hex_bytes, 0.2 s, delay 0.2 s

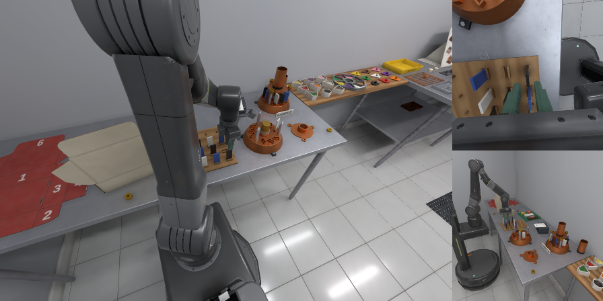R 14 520 478, 0 100 0, 34 0 -94, 22. Base. Head -26 49. Camera 636, 0 76 65, 100 0 0

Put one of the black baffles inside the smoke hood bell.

803802859800800800CC8800800800800800
